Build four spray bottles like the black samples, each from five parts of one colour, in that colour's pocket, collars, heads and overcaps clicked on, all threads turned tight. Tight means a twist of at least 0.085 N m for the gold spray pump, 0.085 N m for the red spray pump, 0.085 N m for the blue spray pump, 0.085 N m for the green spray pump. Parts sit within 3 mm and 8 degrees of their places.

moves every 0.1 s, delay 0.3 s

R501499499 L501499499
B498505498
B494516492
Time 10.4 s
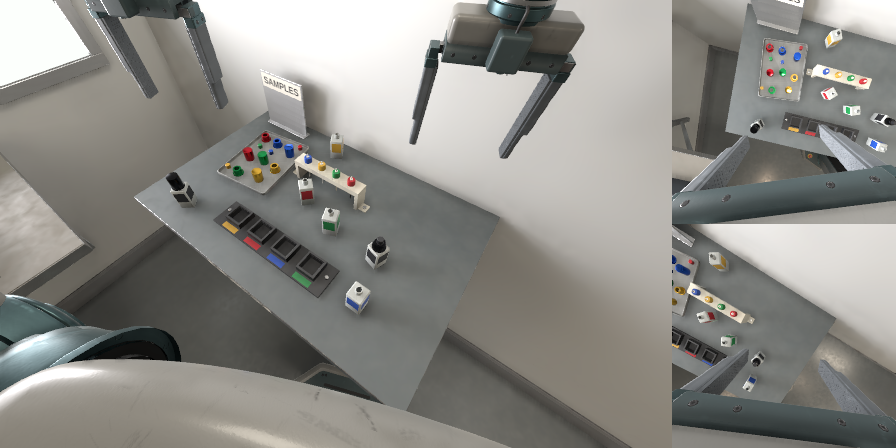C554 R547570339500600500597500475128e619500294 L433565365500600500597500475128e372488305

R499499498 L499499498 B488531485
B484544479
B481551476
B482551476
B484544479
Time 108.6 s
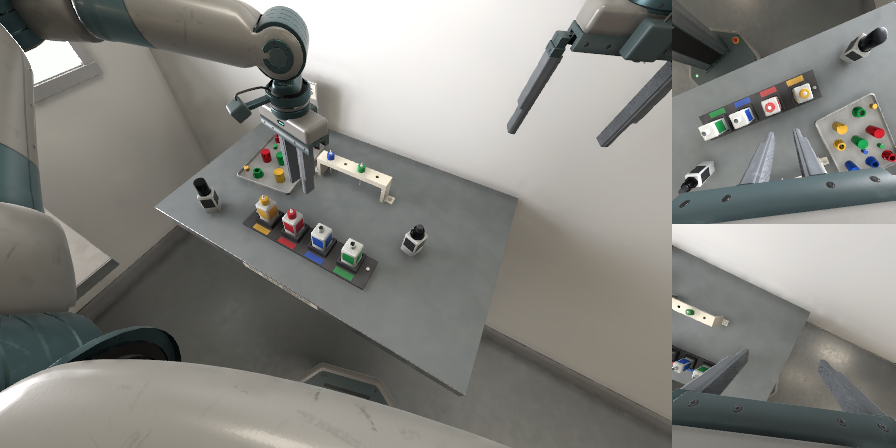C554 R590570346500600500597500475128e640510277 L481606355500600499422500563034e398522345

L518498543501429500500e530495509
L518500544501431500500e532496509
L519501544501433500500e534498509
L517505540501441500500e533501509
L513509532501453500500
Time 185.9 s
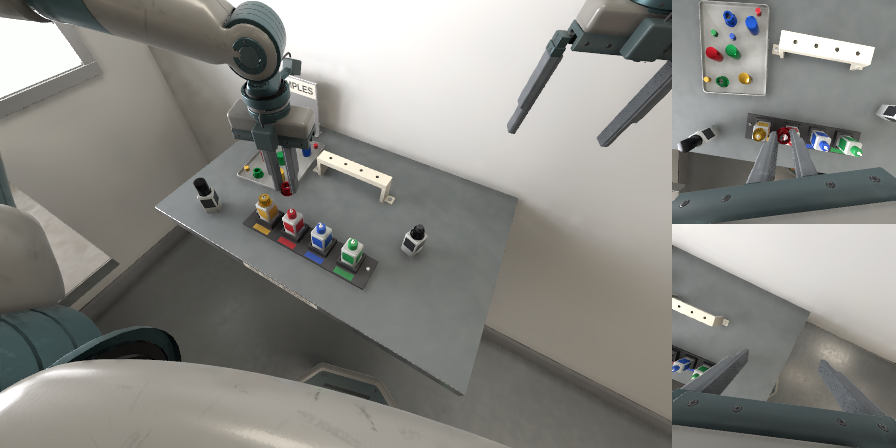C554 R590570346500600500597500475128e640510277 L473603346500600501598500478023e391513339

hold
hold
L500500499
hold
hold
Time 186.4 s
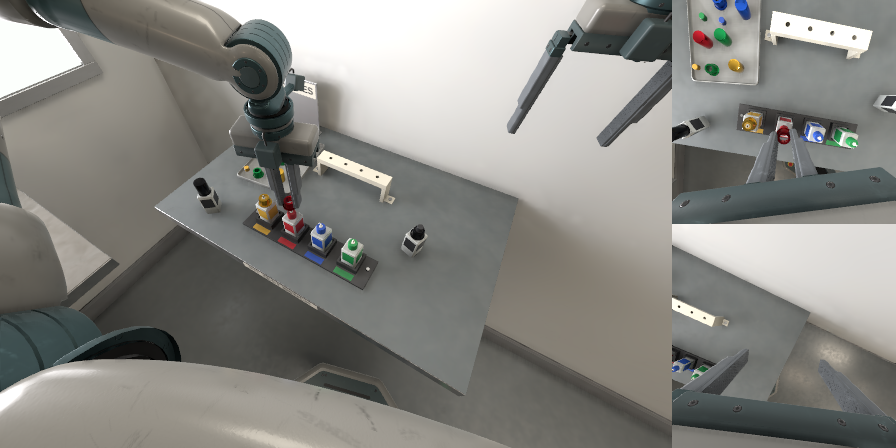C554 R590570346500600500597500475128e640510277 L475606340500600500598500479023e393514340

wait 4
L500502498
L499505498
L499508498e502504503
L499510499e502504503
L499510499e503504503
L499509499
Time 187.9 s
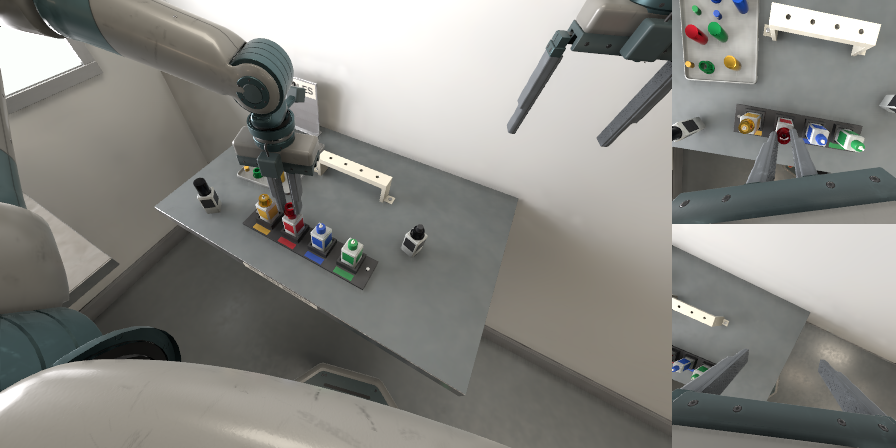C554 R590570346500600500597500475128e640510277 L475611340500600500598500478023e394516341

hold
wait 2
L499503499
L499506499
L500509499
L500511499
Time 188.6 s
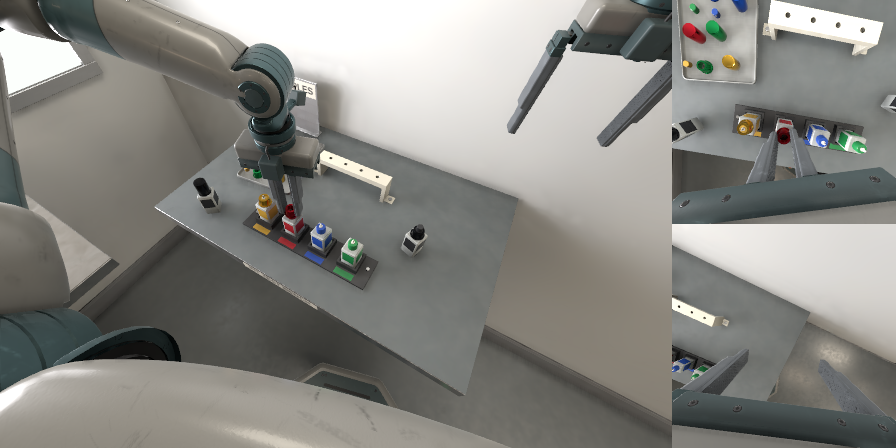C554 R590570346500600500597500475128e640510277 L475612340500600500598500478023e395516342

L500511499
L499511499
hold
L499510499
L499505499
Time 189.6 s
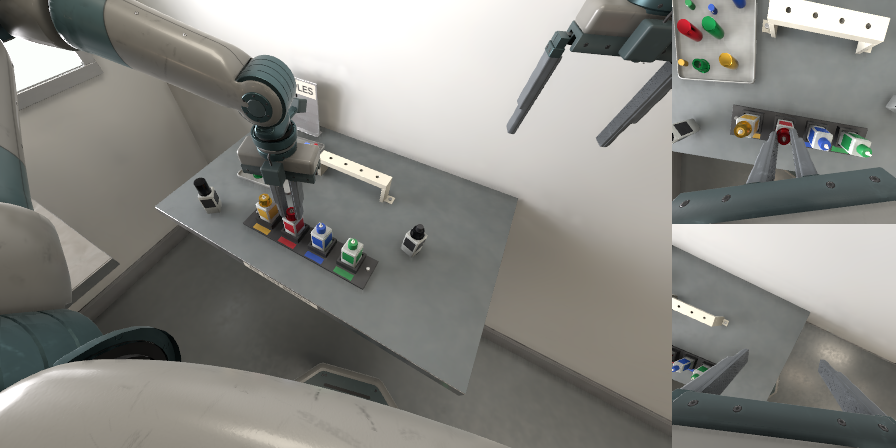C554 R590570346500600500597500475128e640510278 L475615340500600500598500479023e395519343

hold
hold
hold
hold
hold
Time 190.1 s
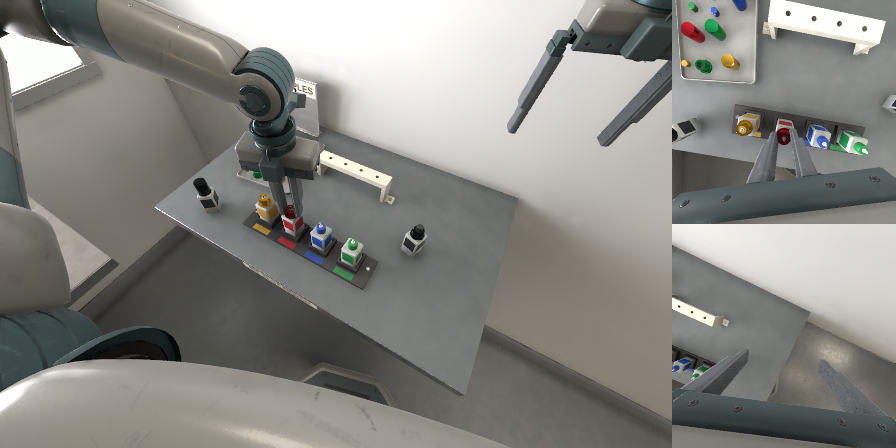C554 R590570346500600500597500475128e640510277 L475613340500600500598500479023e395517342

L500503499
L500507499
hold
L500504499500500500513
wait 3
L499498499
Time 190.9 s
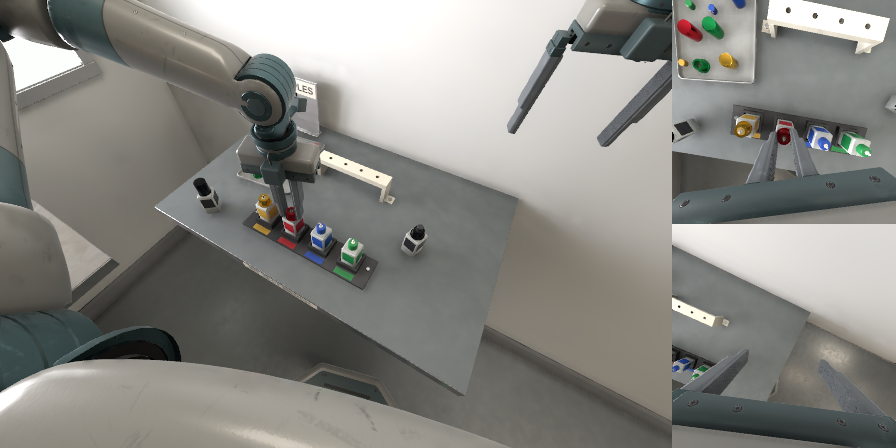C554 R590570346500600500597500475128e640510277 L475615340500600500598500479036e395519343

L499493499
L499486500e498491496
L499478502e497487494
L499473508e496486493
L497476523e494492494
L495483539e495499497
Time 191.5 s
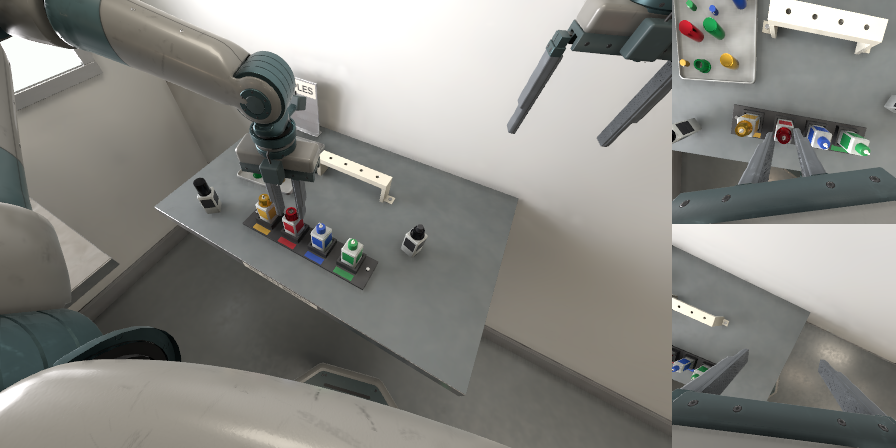C554 R590570346500600500597500475128e640510277 L475614340500600500598500479036e395518342

L493494554e497506501
L492502563e501511505
L491508568e505515508
L491511570e508516510
L491512570e513516512
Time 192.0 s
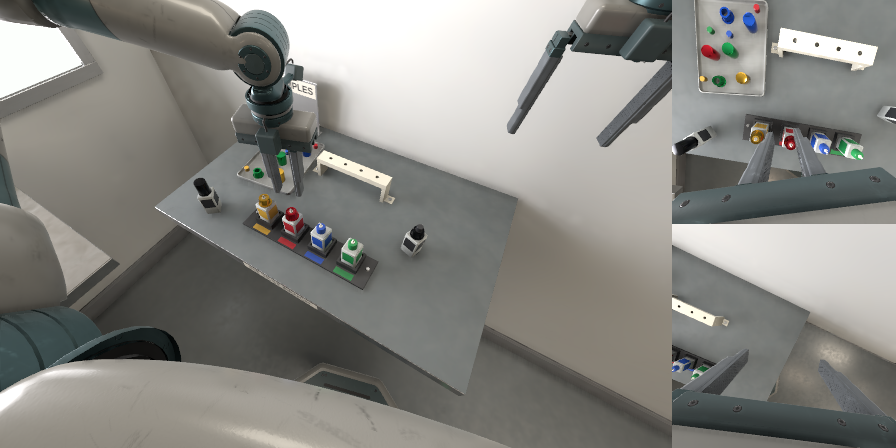C554 R590570346500600500597500475128e640510277 L474606351500600500598500478036e392515340

L491512570e517517514
L492512570e521517515
L492513570e525519517
L492514570e528520517
L492514569e532522518
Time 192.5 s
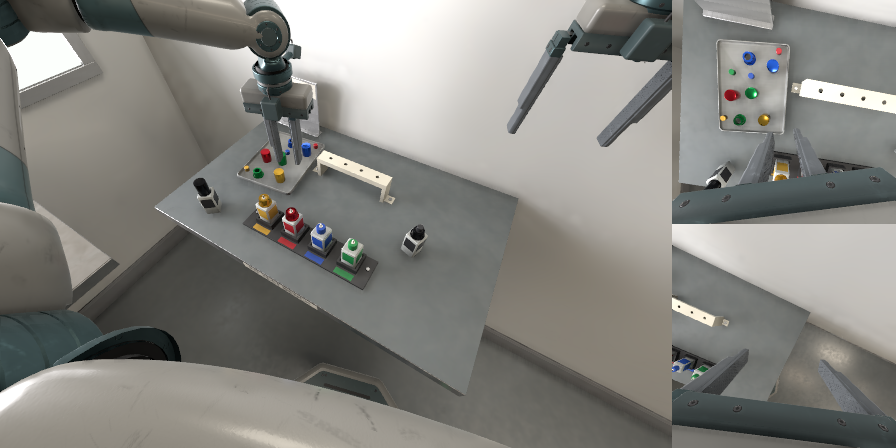C554 R590570346500600500597500475128e640510277 L470610379500600499598500479036e395521344

L492515565e534523517
L492517558e536524517
L494518544
L496518530
L499515516
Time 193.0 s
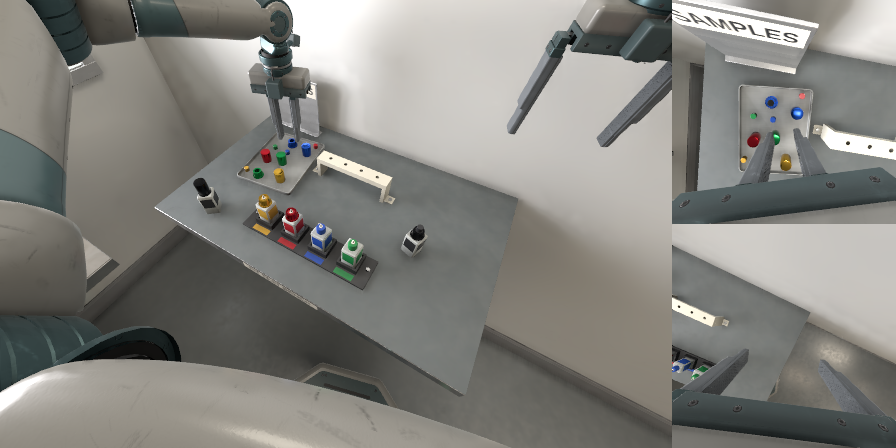C554 R590570345500600500597500475128e640510277 L467616407500600499598499479036e406529350

L499512506
L500507501501500500500
hold
hold
hold
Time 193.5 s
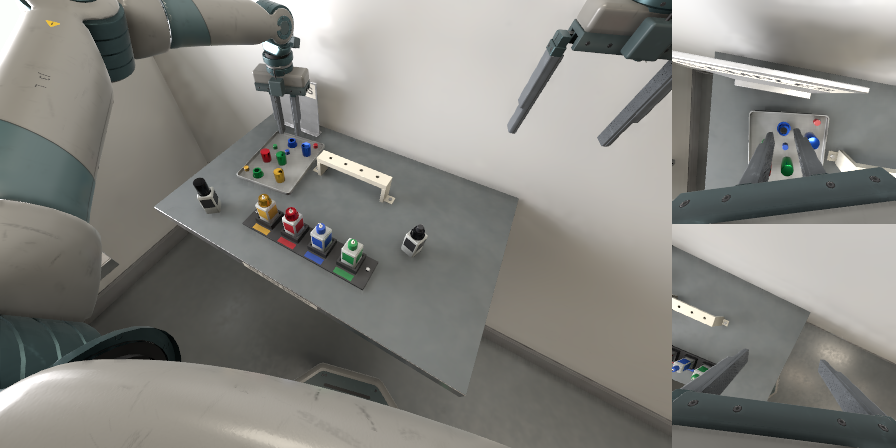C554 R590570345500600500597500475128e640509277 L465622420500600500598500479036e414535354

hold
L500502499
L500506499
L500512499
L500515499
L500516499
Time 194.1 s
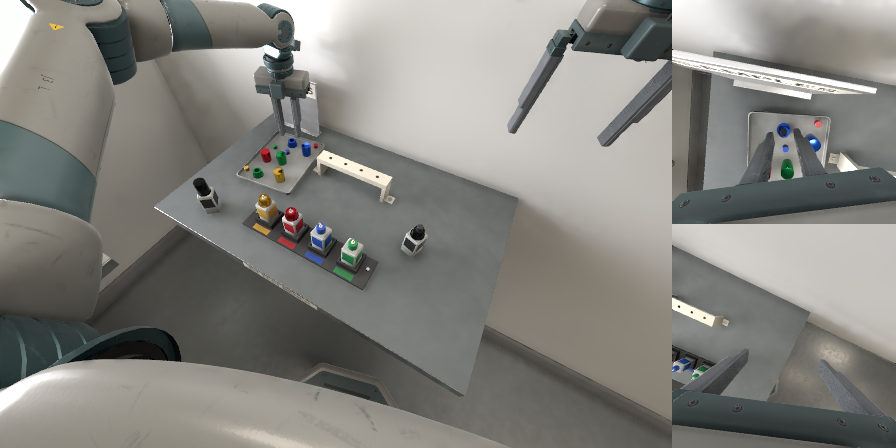C554 R590570345500600500597500475128e640509277 L465624420500600500598500479036e414536354

L500514499
L500511499
L500506499
L500503499
hold
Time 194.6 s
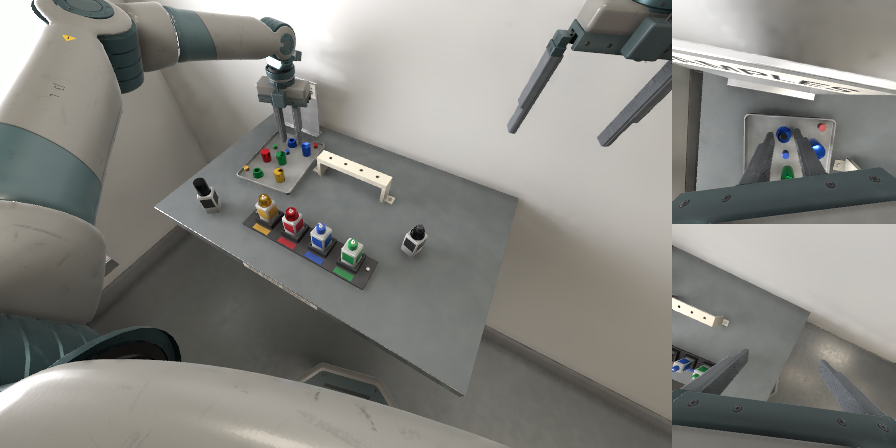C554 R590570345500600500597500475128e640509277 L465630420500600500598500479036e415539354

hold
L500499499500500500464
hold
hold
L499499498
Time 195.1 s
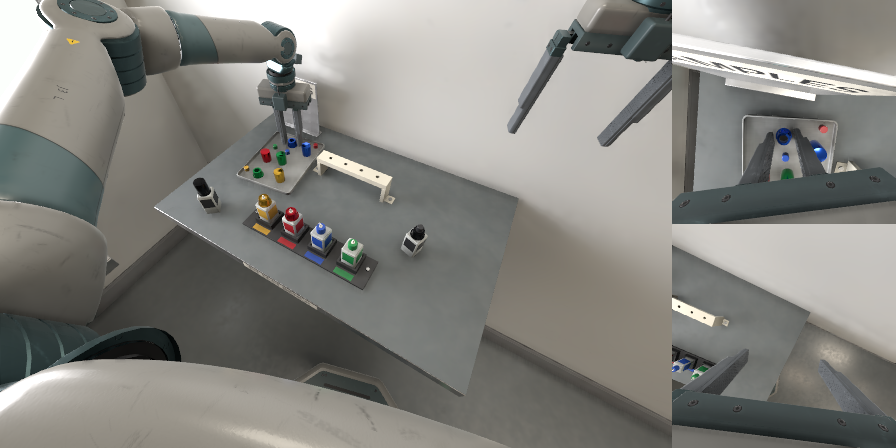C554 R590570345500600500597500475128e640509277 L465631420500600500598500479036e415541355

L499496498
L499489498
L500480498e503490500
L501470495e501484499
L504465486e496477496
L508464470
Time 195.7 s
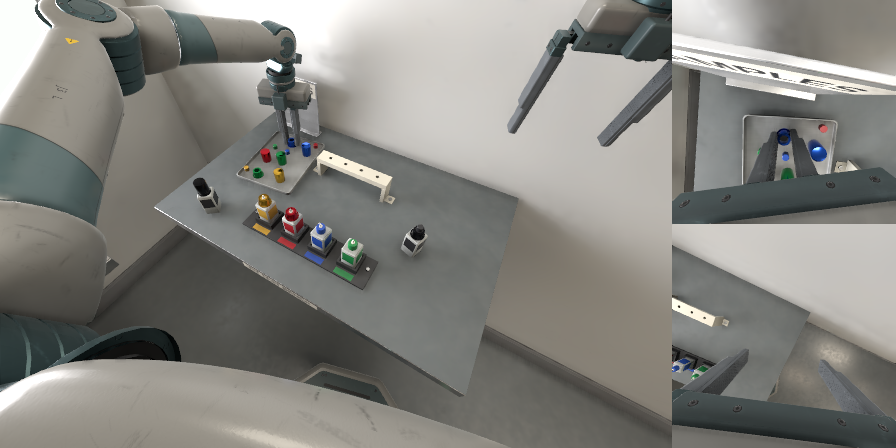C554 R590570345500600500597500475128e640509277 L465631420500600500598500479023e415540354

L512468454
L515474442
L517480435
L518484432e484479489
L519487430
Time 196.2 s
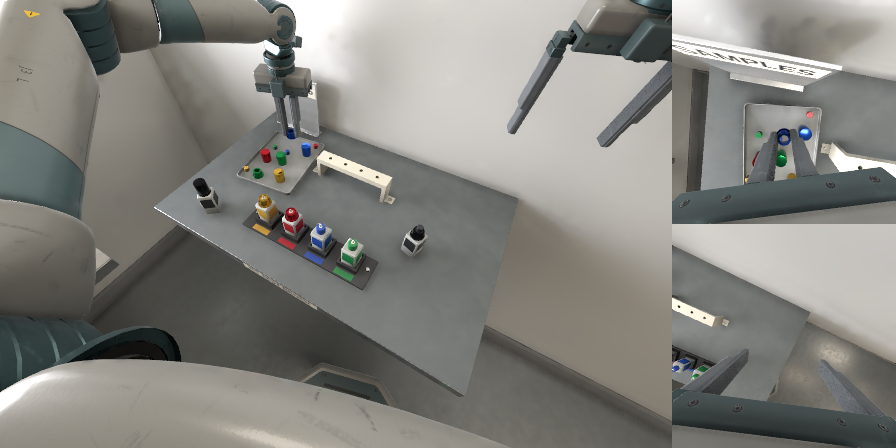C554 R590570345500600500597500475128e640510277 L468618413500600501598500479023e410531352

L519487430
L520488429
L519487430e498483494
L519487430
L519487430
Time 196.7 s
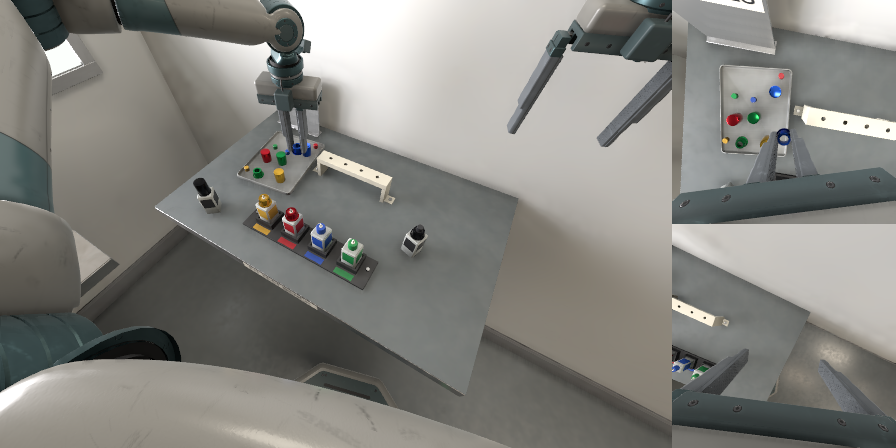C554 R590570345500600500597500475128e640510277 L475612386500600501598500479023e402522347

L520488429
L520488429
L519490431e520481500
L518492434
L515497443
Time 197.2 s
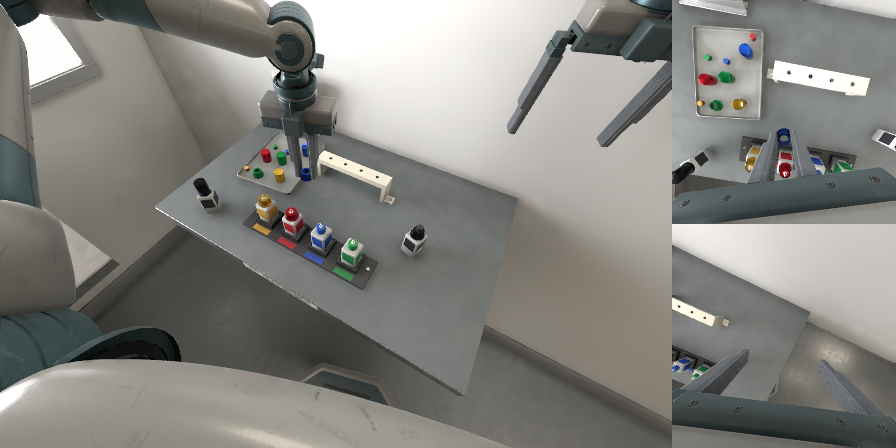C554 R590570346500600500597500475128e640510277 L483607359500600501598500479023e402514345

L512503455
L508507471
L504509484
L502507493
hold
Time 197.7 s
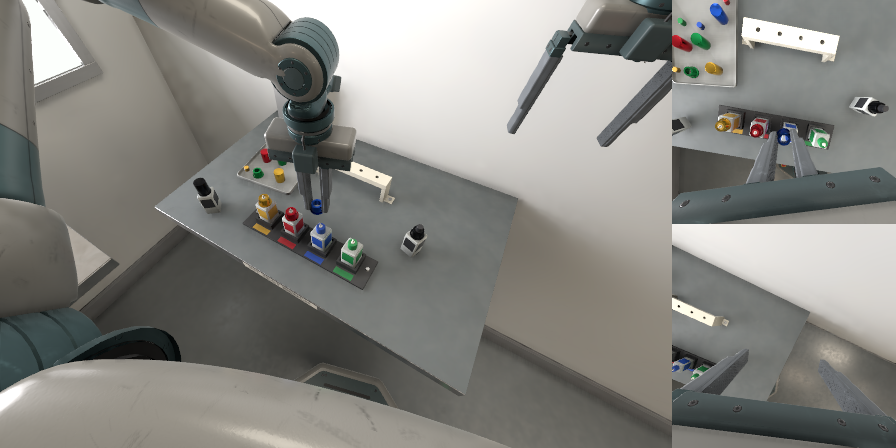C554 R590570346500600500597500475128e639510277 L490604334500600501598500479023e411507345

hold
hold
hold
hold
hold
hold
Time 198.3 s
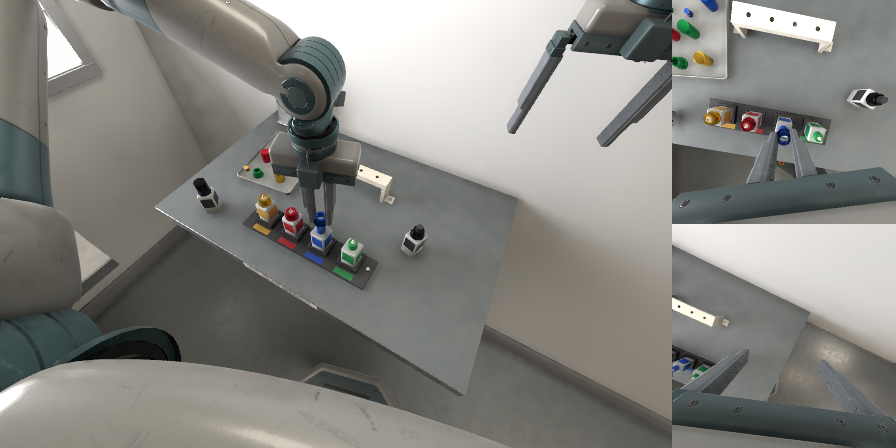C554 R590570346500600500597500475128e640510277 L491607330500600500598500479023e413509346

hold
L499502500
L499505500
L499509500
L499511499
L499511499
L499509499
L499507499
L499505499
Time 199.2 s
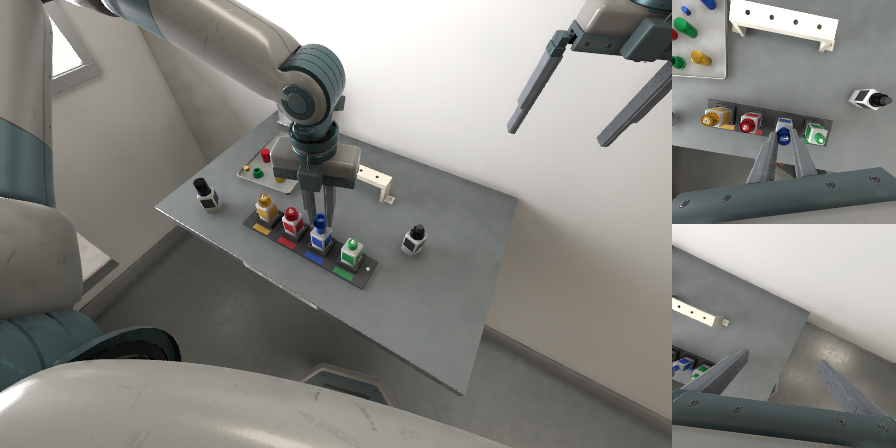C554 R590570346500600500597500475128e640510277 L491609330500600500598500479023e414510347

L499504499
L500503499
L500502499
hold
hold
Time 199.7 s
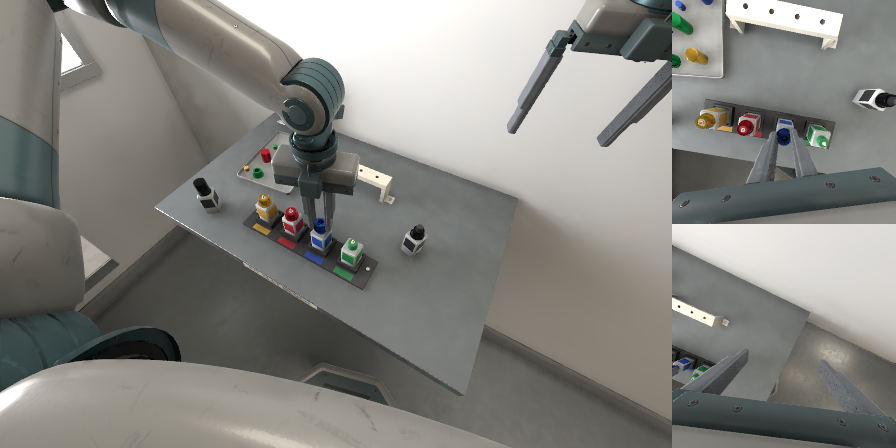C554 R590570346500600500597500475128e640510277 L491613331500600500598500479023e414512348

hold
L499503499
L499506499
L499509499
L499511499
L499511499
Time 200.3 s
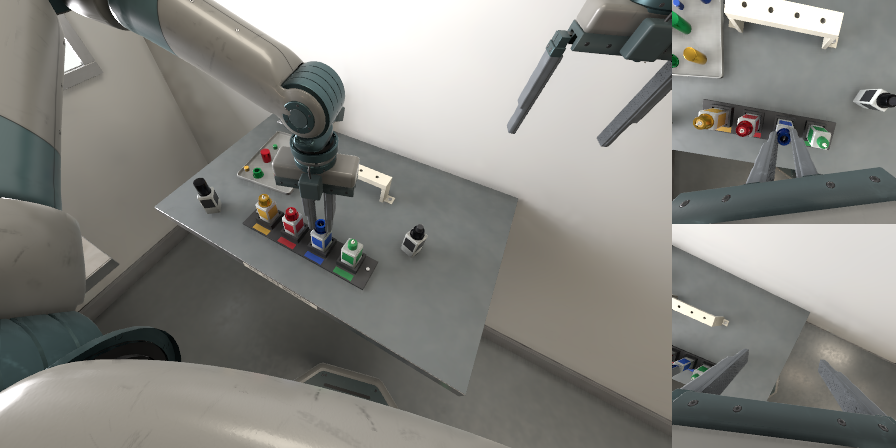C554 R590570346500600500597500475128e640510277 L491614331500600500598500479023e415513348

L499512499
L499513499
L499511499
L499505499e502501501
L499500499
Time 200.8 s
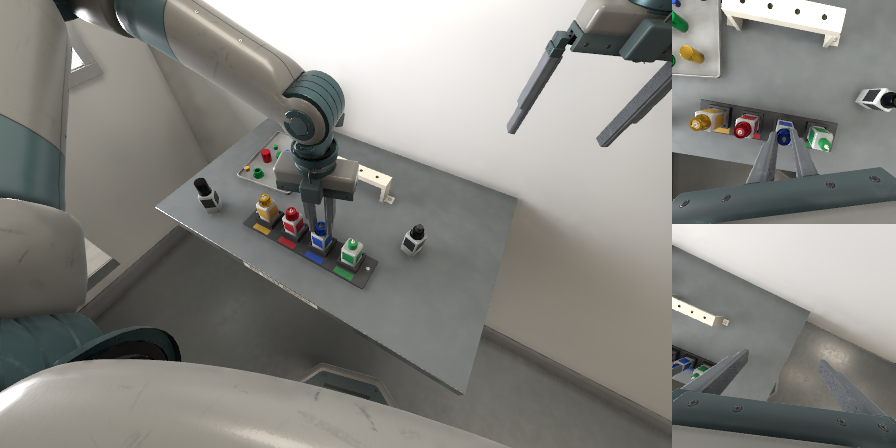C554 R590570346500600500597500475128e640510278 L491616331500600500598500478023e415515350

L499496499
L499493499
L499492499
hold
hold
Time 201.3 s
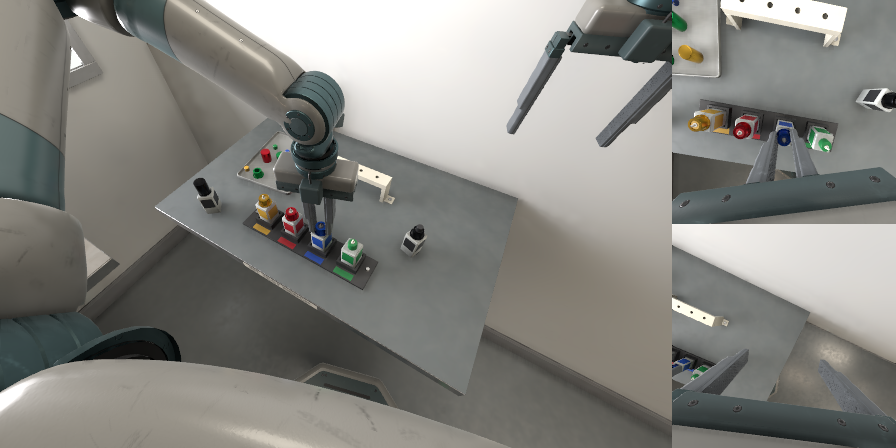C554 R590570346500600500597500475128e639510277 L491616331500600500598500479023e415514349

hold
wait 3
L500503499
L500506499
hold
L499503499500500500512
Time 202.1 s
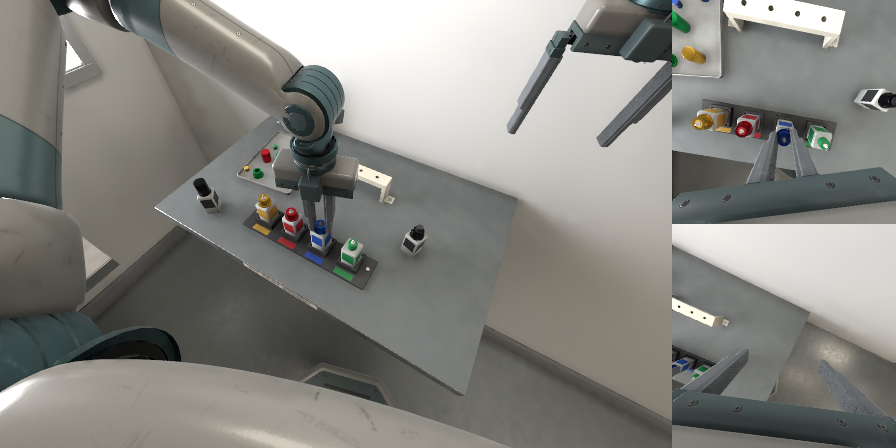C554 R590570346500600500597500475128e640510277 L491614330500600500598500479023e415513349

hold
hold
hold
L500499499
L500494499
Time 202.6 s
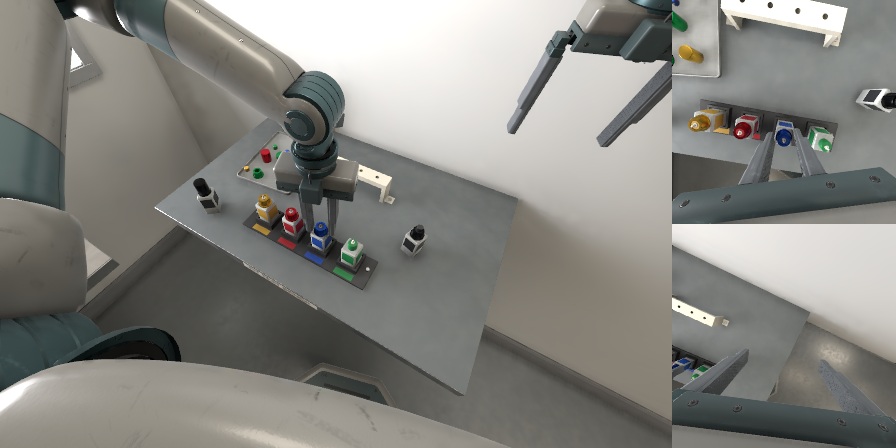C554 R590570346500600500597500475128e640510277 L491616330500600500598500479035e415514349

L499487499
L498478501
L495472504
L488473514
L479479525500501500500
L469488537500502500500e460505487
